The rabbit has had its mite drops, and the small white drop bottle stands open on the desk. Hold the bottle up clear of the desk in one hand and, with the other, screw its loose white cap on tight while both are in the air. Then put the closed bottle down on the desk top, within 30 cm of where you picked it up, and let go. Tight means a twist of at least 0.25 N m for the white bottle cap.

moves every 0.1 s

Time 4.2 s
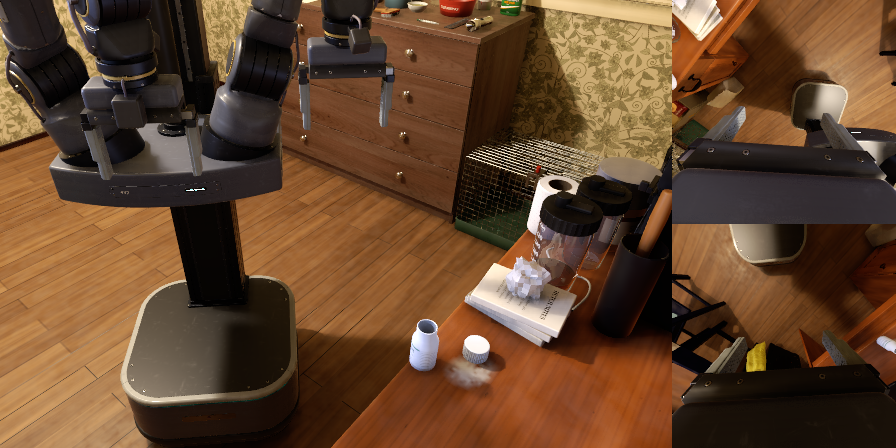C536 R436591402500600500599500510110e380512452 L503589436500600500401500490110e488506510

R499499501500500500496 L499499501500500500496
R506504502504504496500 L501502496499500500500
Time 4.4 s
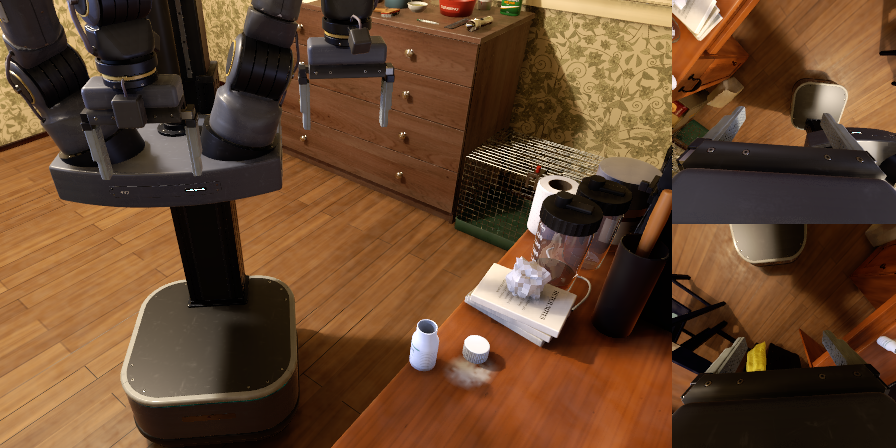C536 R437591402500600501600499509110e380512452 L503589436500600500401500490110e488506510

R518510504510510491492 L505508488497500500491
R526516504515515487500 L509514478496500499500
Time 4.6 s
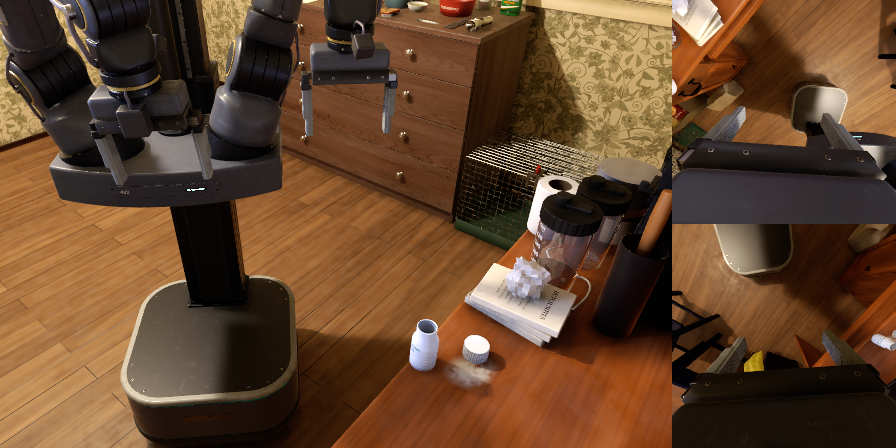C536 R442594403509599510600491500106e381514450 L504591433500600498401499490106e488506507

R530518504517517484488 L513518471495499499485
R531517504517517483500 L513520468494499499500
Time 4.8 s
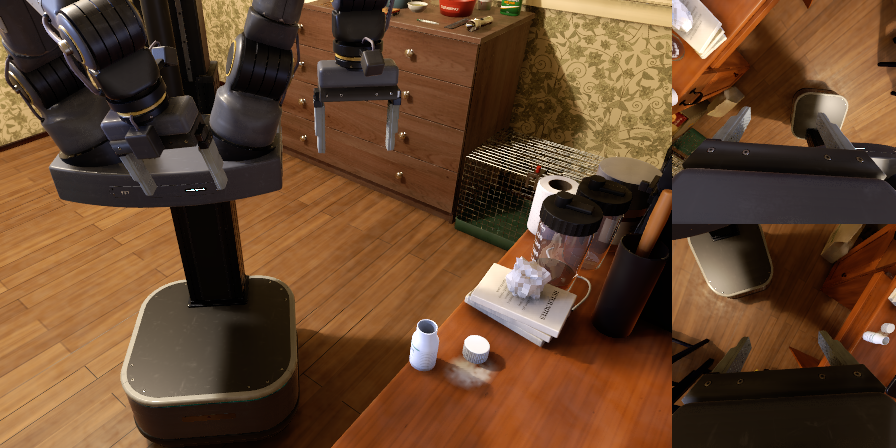C536 R448598403522595520597481485098e381517444 L507596426500600494401500489095e490506501

R532516505517517483496 L514520467493500499494
R532516504517518484500 L514520467493500499500
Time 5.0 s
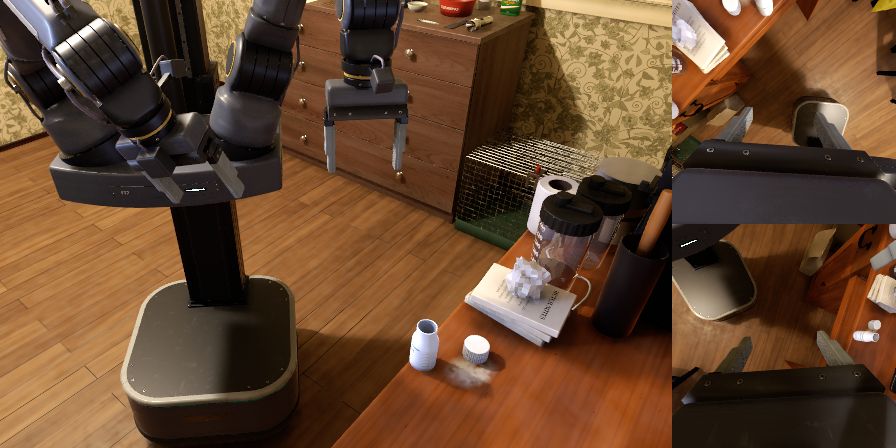C536 R456602404536589528591472470094e381521440 L511600418501599490401500489089e492507495

R532516504518518483496 L515521466493499499494
R531515503517518483500 L514521467493499499500
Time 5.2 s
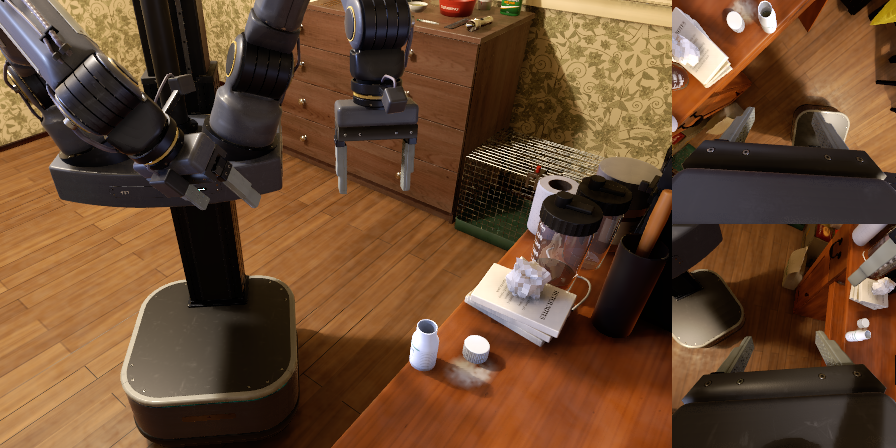C536 R462606405550580534583467455090e381525435 L514605411501599485401500488083e493509488

R531515502517518483496 L514520467493499499494
R532515502518518483500 L515520466493499499500
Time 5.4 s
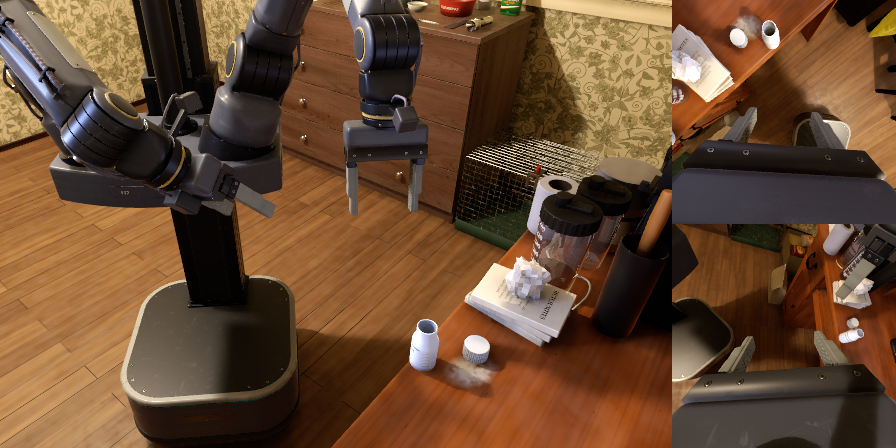C536 R470609405564568536572465440086e380530430 L517610404502598480401500488077e496511481

R531514501518517483496 L515520466493500499494
R531514501517518483500 L514521466493500499500
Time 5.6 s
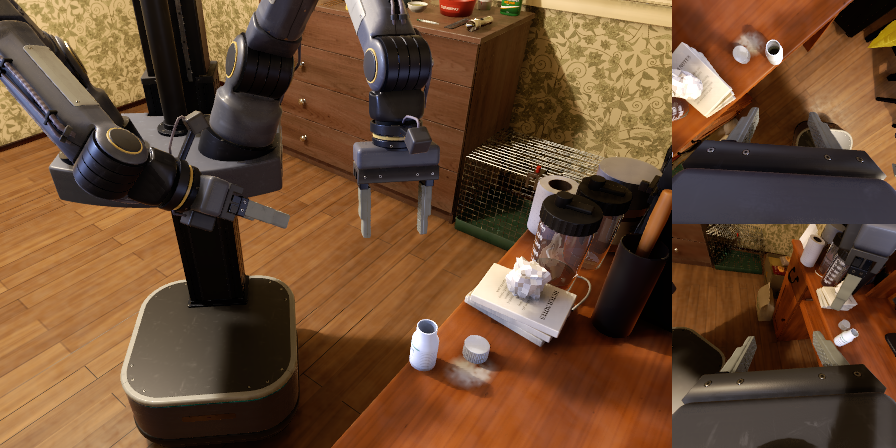C536 R477612405576555535559466427082e378536424 L521615396503597476401500488071e498514475

R530514500517518484496 L514520466492499499494
R529514500517517484500 L514519467493499498500
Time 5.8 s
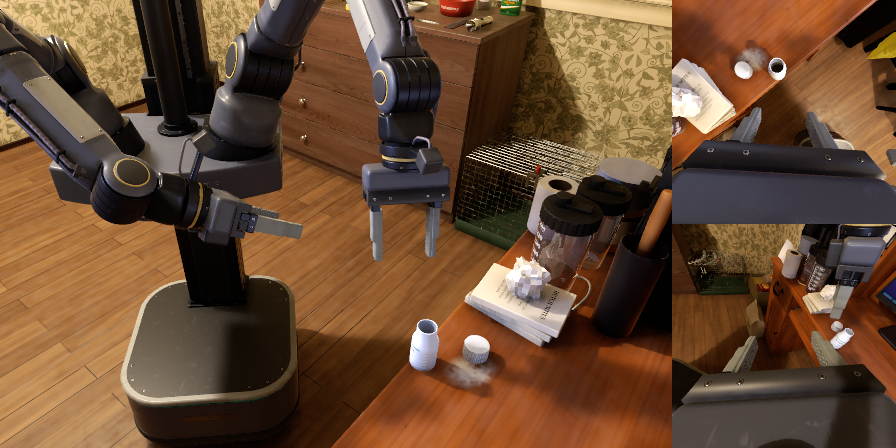C536 R481615405583545532549469418078e377543419 L523618391503596472401500487065e500518469

R530515500518518483496 L514520467493500498497
R530514499518518483500 L512518470494500499500
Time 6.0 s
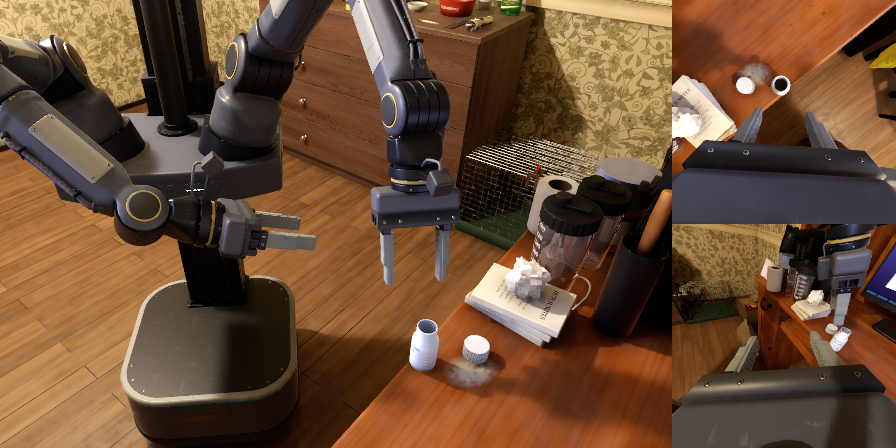C536 R490619405593527524530478407074e375554413 L528624382505594467401500487062e503522463

R528513499517518483496 L509513477495499500500
R527513498516518484500 L506507486496500500500
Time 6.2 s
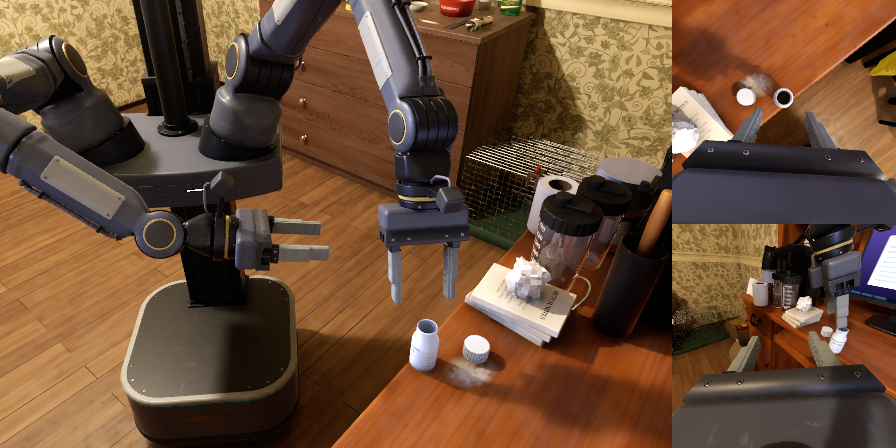C536 R496622404598513514516487402070e373569408 L530627377505593464401500486062e505526459

R524512498515516485500 L502502495498500499500
R517509499511512489500 L500500500
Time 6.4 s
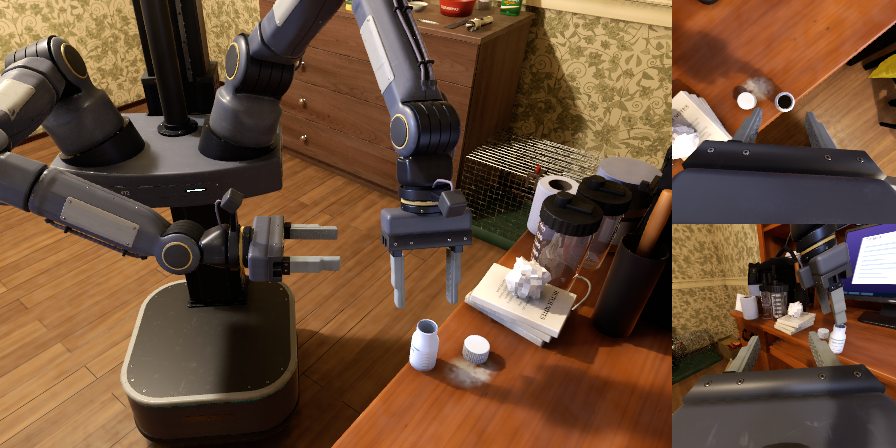C536 R501625404600502504504497400070e371587406 L530627376505593463401500486062e505527459

R506504500505506495500
hold
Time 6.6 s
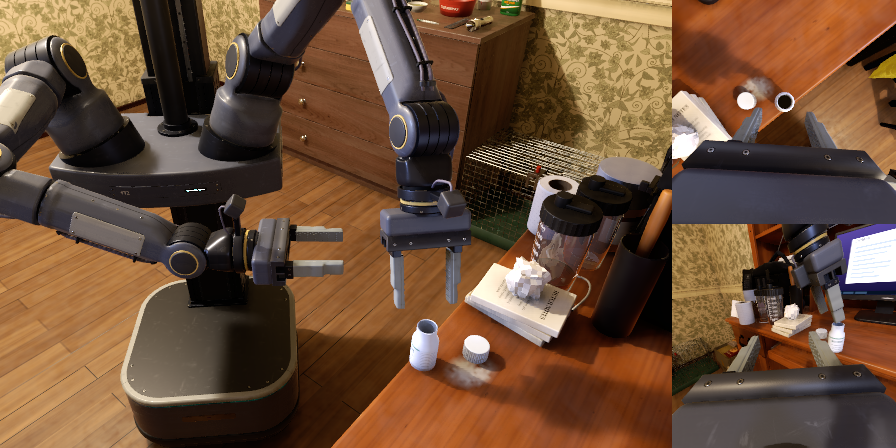C536 R502625403600500501501500400070e371595406 L530627376505593463401500486062e505527459

hold
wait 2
L498498501
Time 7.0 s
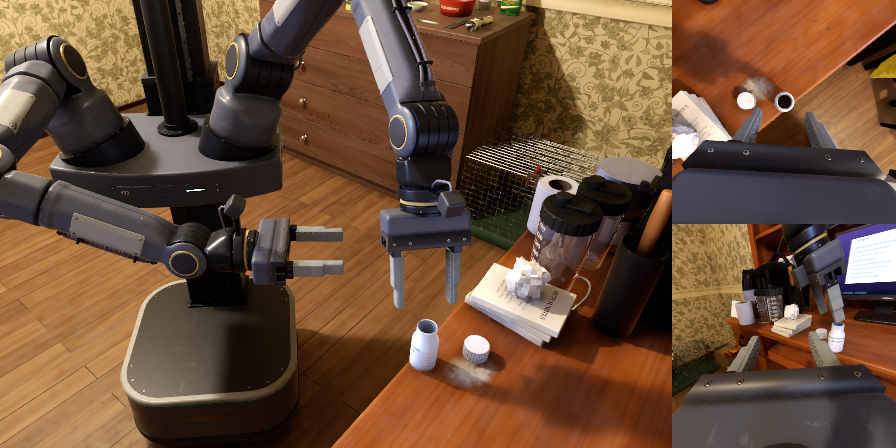C536 R502625403600500501501500400070e371595406 L530627376505593463401500486062e505527458

R499498502
hold
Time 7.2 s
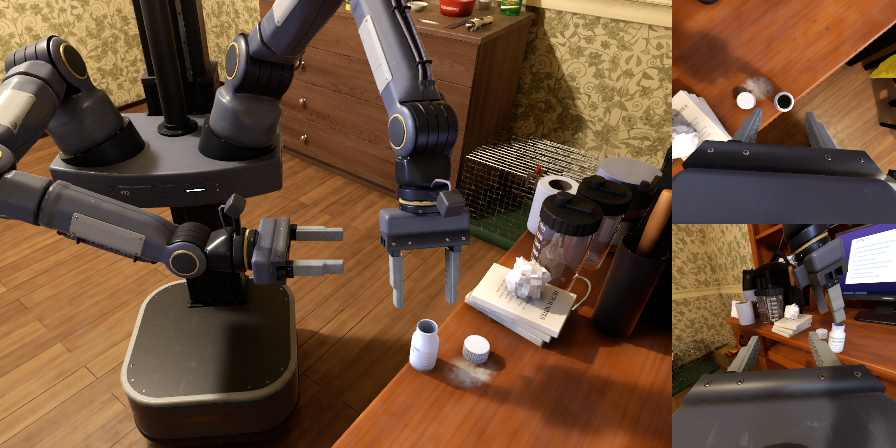C536 R502625404600500501501500400070e371595406 L530627376505593463401500486062e505527459

L499498501
hold
L499498501500500500496
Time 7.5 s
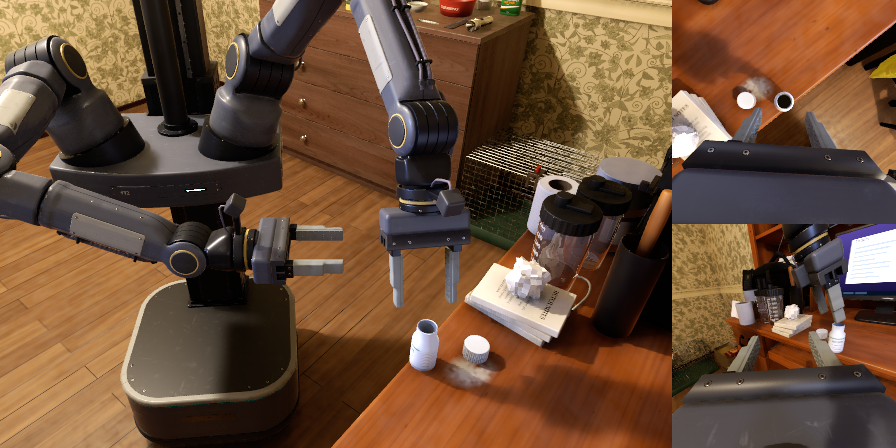C536 R502625404600500501501500400070e371595406 L530627376505593463401500486062e505526459

L499504499
L500512496500500500491
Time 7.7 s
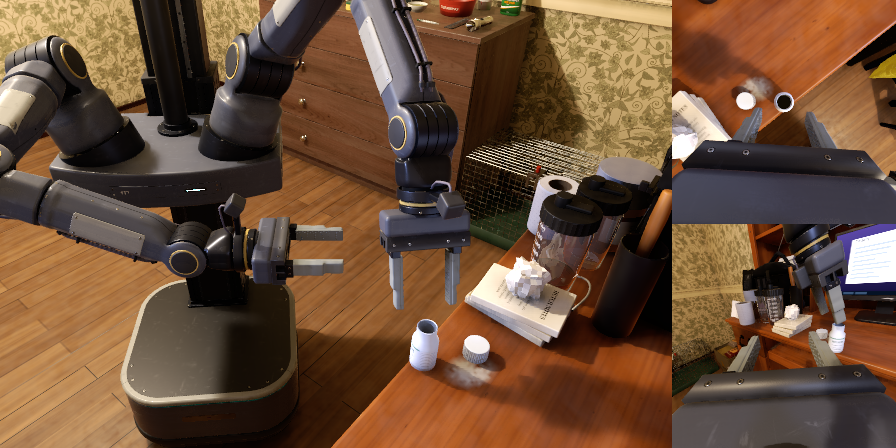C536 R502625404600500501501500400070e371595406 L530628376505593463401500486056e505527458

L500521493
L501525491499500500496
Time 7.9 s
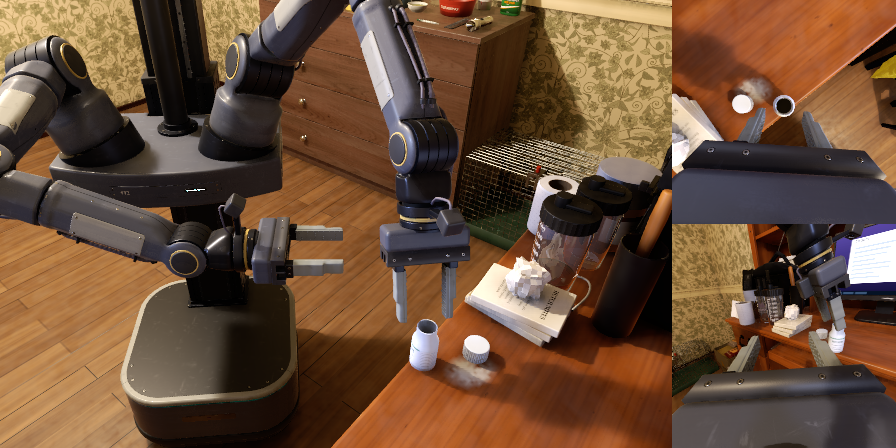C536 R502625404600500501501500400070e371595406 L530633374505593463401500486049e506530455

L501524492
L500521493
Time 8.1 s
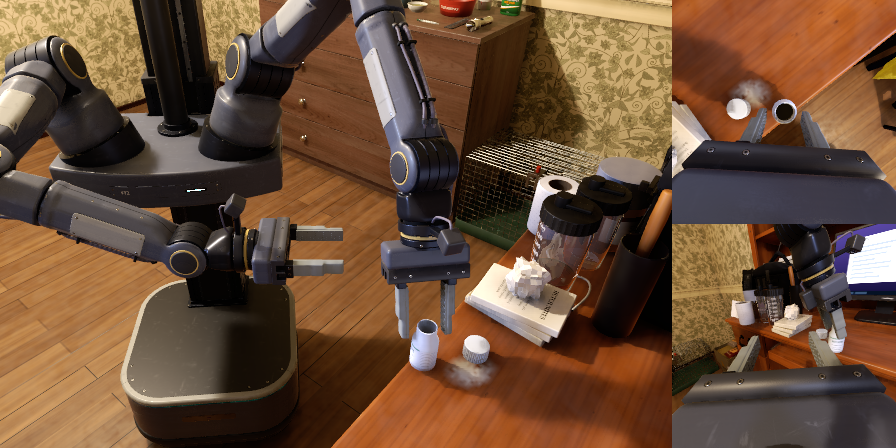C536 R502625404600500501501500400070e371595406 L531639372505593463401500486049e507534452

L500513495
L499506499
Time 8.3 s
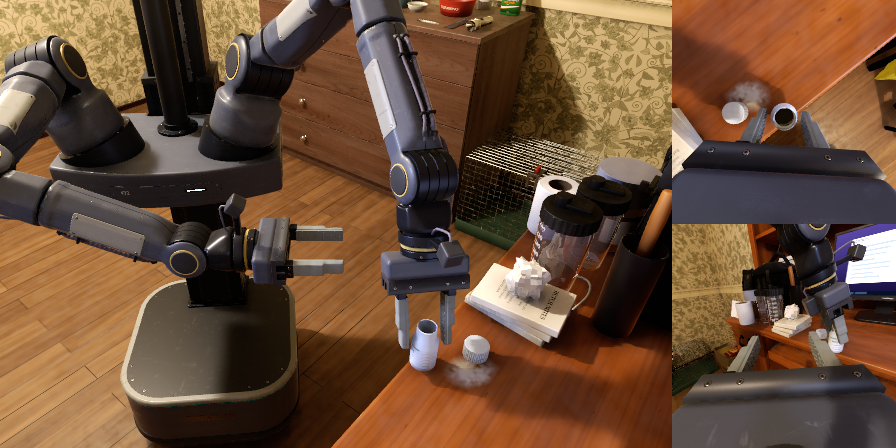C536 R502625404600500501501500400070e371595406 L531641371505593463401500486049e508536450

L499501500
hold
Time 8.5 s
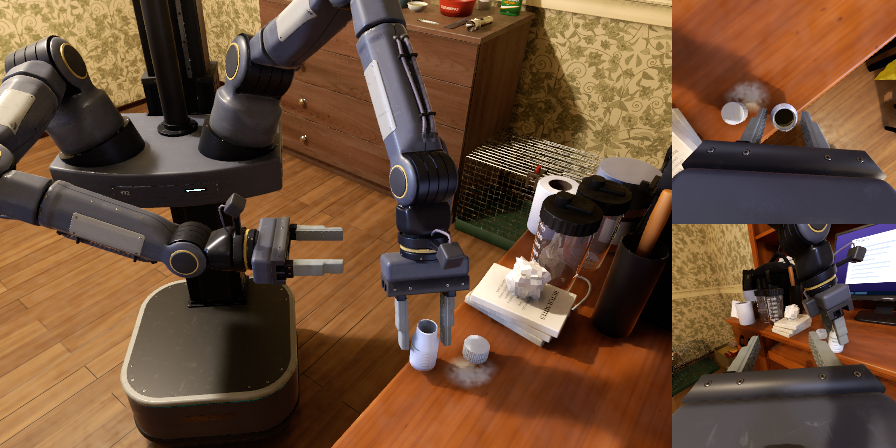C536 R502625404600500501501500400070e371595406 L531642371505593463401500486049e508536450

hold
L500499501500500500460
L500499501500500500460
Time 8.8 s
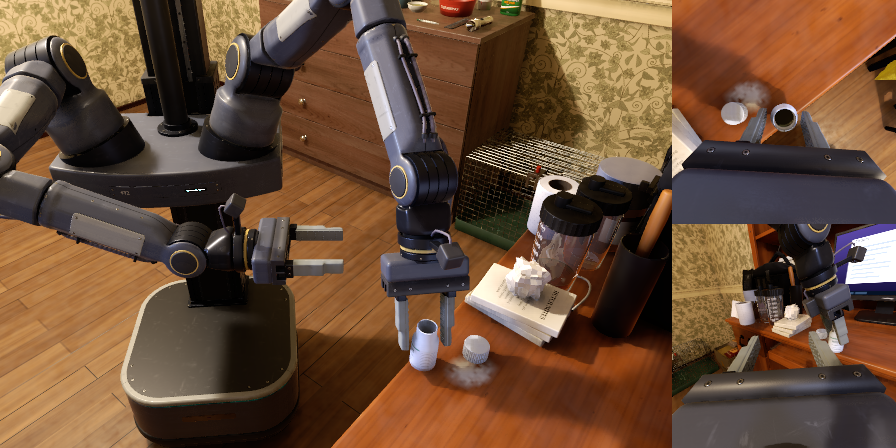C536 R502625404600500501501500400070e371595406 L531642371505593463401500486049e508536450

L499499501500500500460
hold
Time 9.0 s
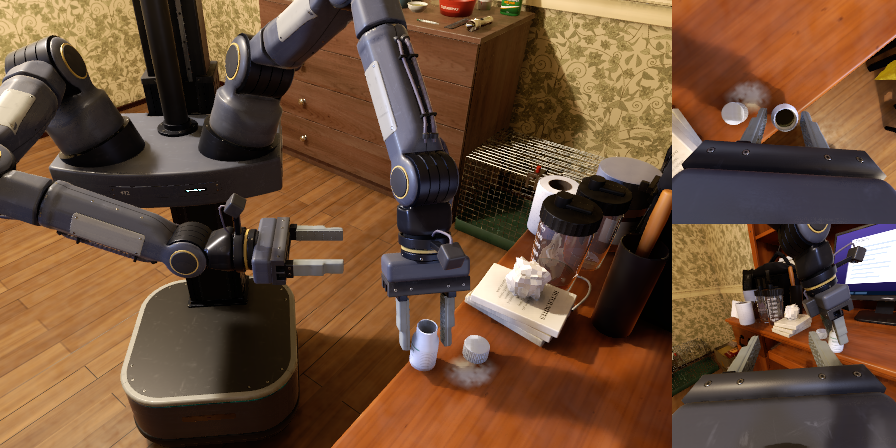C536 R502625404600500501501500400070e371595406 L531642371505593463401500486041e508537450

L499499501500500500460
hold
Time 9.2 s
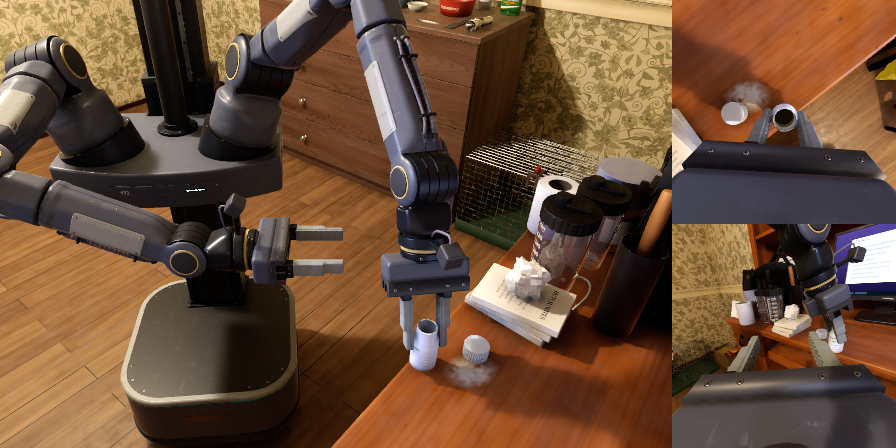C536 R502625404600500501501500400070e371595406 L531642371505593463401500486036e508537450

hold
hold
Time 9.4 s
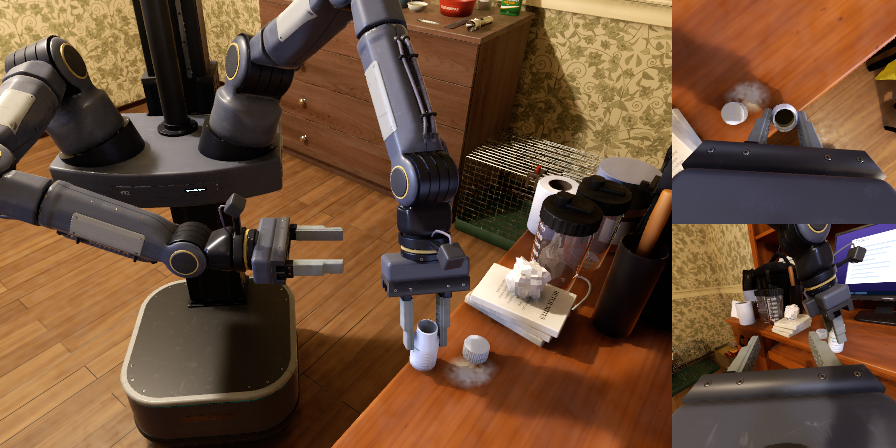C536 R502625404600500501501500400070e371595406 L531642371505593463401500486036e508537450

hold
hold
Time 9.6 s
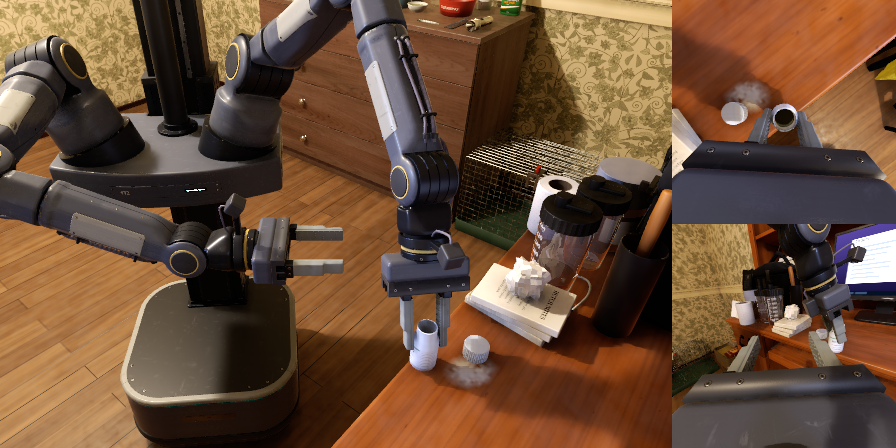C536 R502625404600500501501500400070e371595406 L531642371505593463401500486036e508537450

hold
L499489503
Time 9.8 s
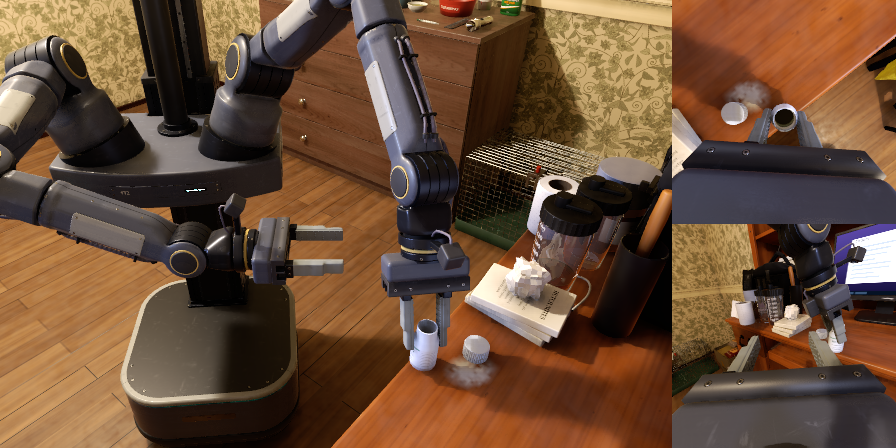C536 R502625404600500501501500400070e371595406 L531642371505593463401500486036e508537450

L498479506
L497469509
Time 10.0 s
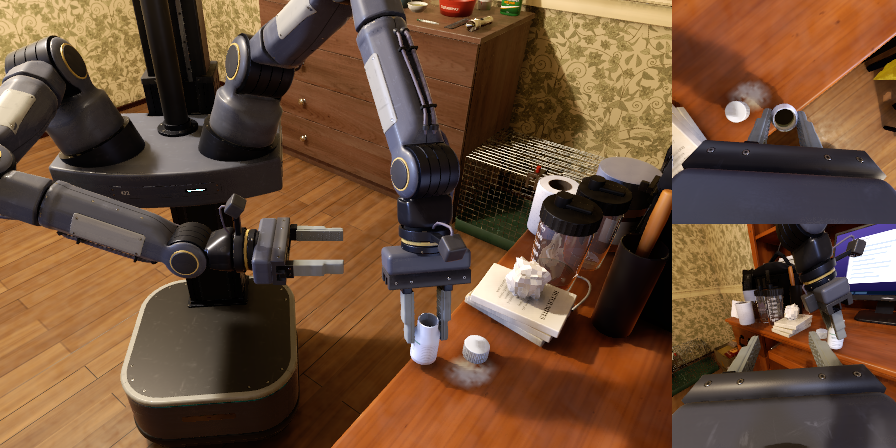C536 R502625404600500501501500400070e371595406 L531638372505593463401500486036e507534452

L495466513
L489469521500501500500
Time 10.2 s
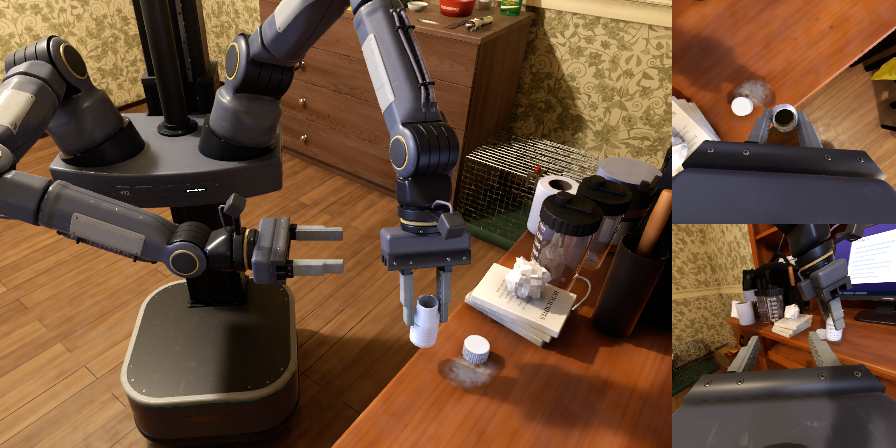C536 R502625404600500501501500400070e371595406 L530631374505593463401500486036e506529456

L483476530500502500500
L478485536
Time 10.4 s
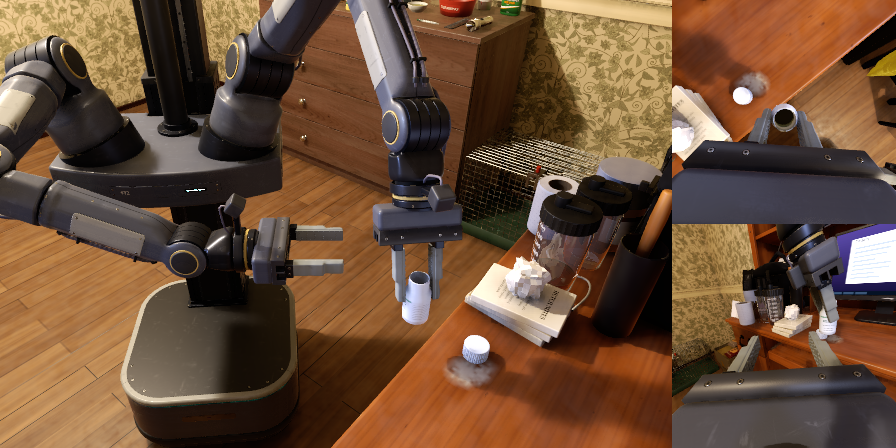C536 R502625404600500501501500400070e371595406 L527626381505593462401500488036e504524462

L475491539500502500500
L473494540500502500500
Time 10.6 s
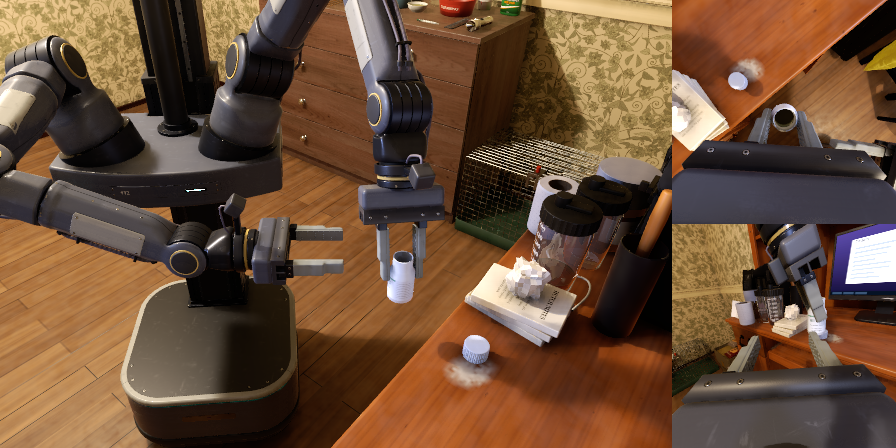C536 R502625404600500501501500400070e371595406 L521624389504592462401500489036e501518469

L475495538501502500500
L479495532501502500500
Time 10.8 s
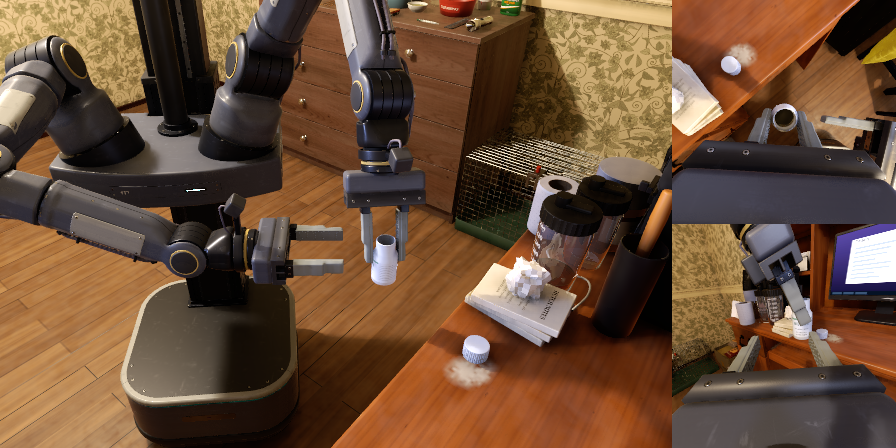C536 R502625404600500501501500400070e371595406 L516623397504593462400500490036e499515475

L485496524
L491498513500501500500
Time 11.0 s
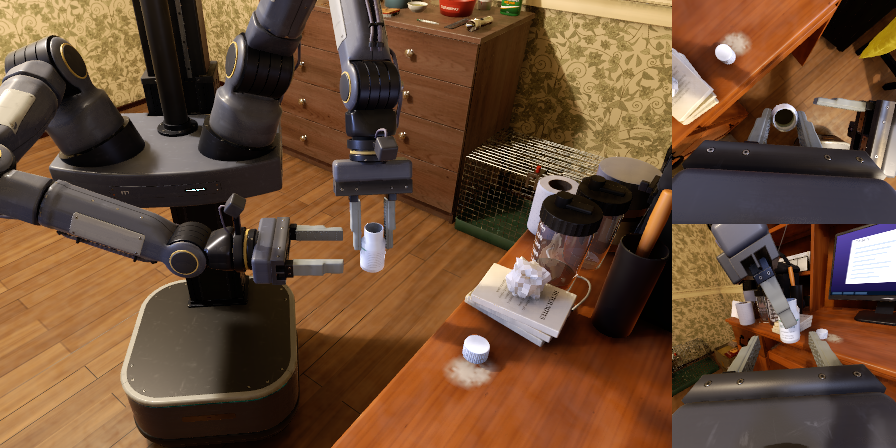C536 R502625404600500501501500400070e371595406 L513622402503593462400500491036e497513479

L496499505
hold
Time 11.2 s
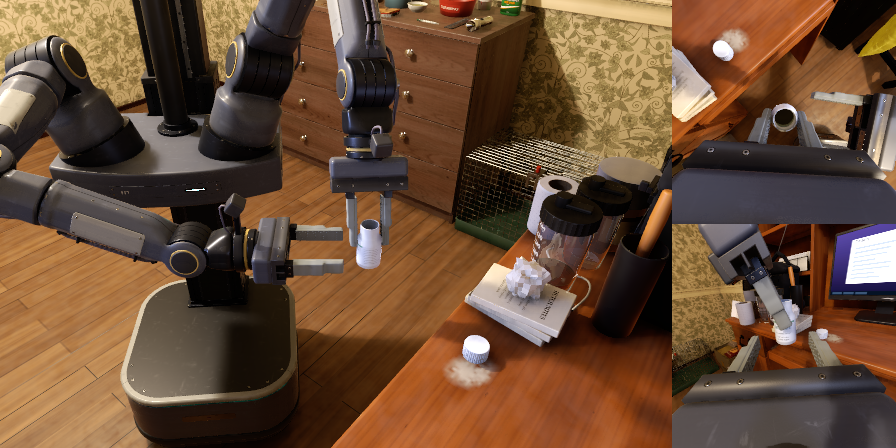C536 R502625404600500501501500400070e371595406 L512622403503593462400500492036e497512479

hold
R506499501500500500494
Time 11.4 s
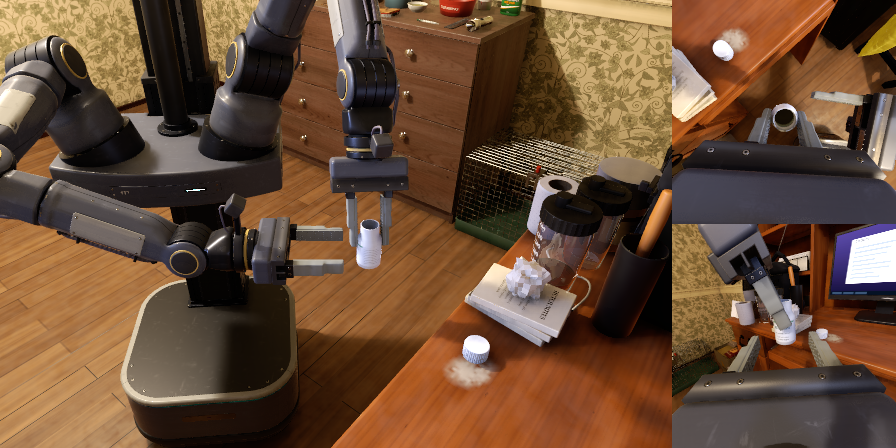C536 R502625404600500501501500400070e371595406 L512622403503593462400500492036e497512479

R515500501500500500485
R522500501
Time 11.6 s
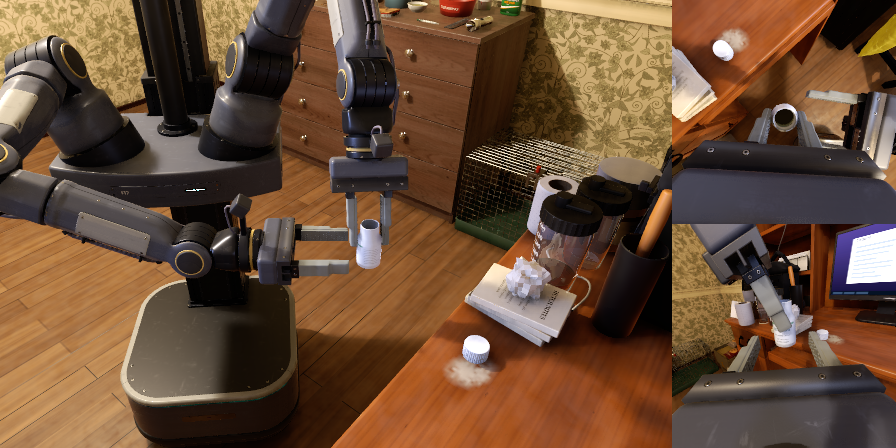C536 R505625404600500501501500400070e374595407 L512622403503593462400500492036e497512479

R524500501500500500479
R522500501
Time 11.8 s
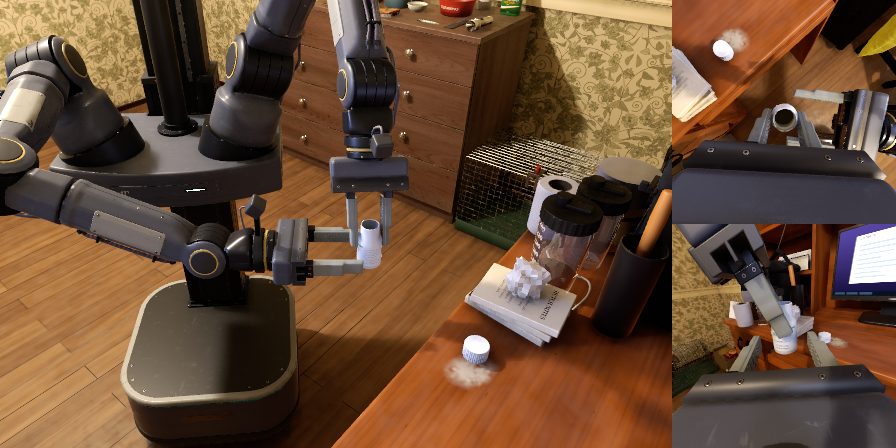C536 R511625404600500501501500400059e380595408 L512622403503593462400500492036e497512479

R516500501
R508500500
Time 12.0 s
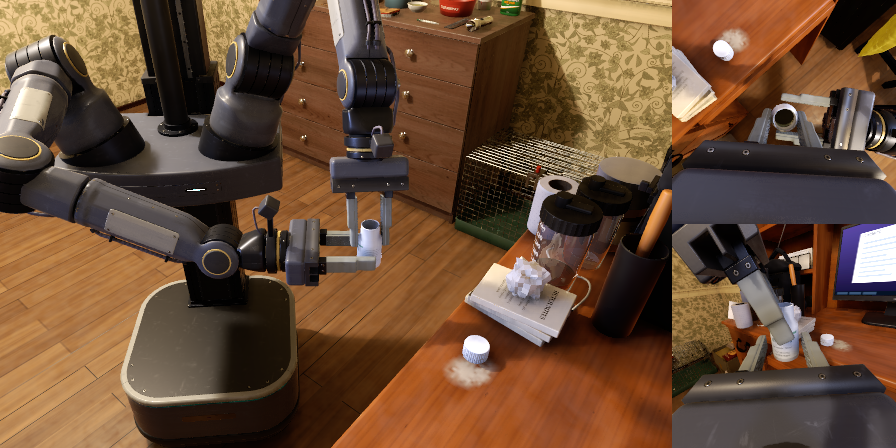C536 R515626404600500501501500400049e384595409 L512622403503593462400500492036e497512479

R503500501
R500499500
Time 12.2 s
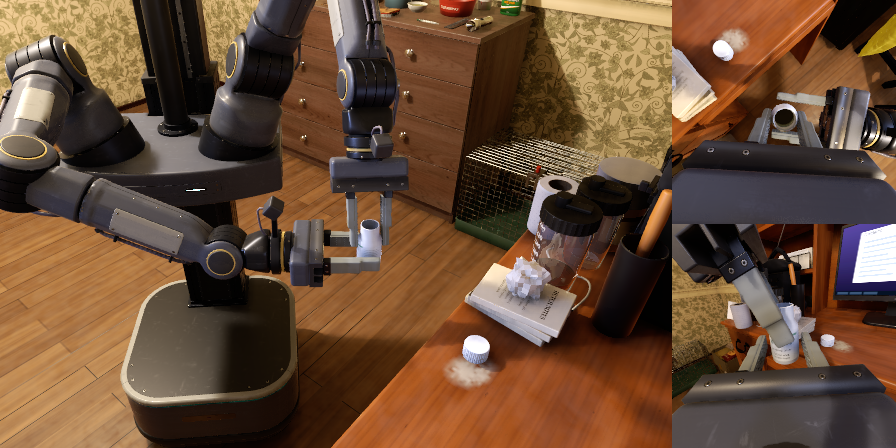C536 R516626404600500501501500400049e385595410 L512622403503593462400500492036e497512479

hold
hold
